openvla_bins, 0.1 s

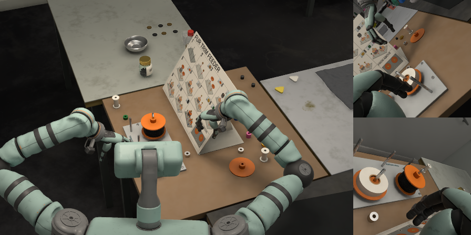R 106 50 1839, -1 73 69, -78 -44 45, 45, tips 13 11 105, 18 68 105, 4 68 105. L -201 125 1768, 0 73 68, -91 28 -30, 81, tips 13 11 103, 18 -89 104, 4 -89 106. Base. Camera 1428, 0 -73 -68

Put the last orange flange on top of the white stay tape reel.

144 137 128 128 120 122 140 128 128 128 128 128 128 128 128 128 128 128 128 128 128 128 255 128 128 128 128 128 128 128 128 128 128 128 128
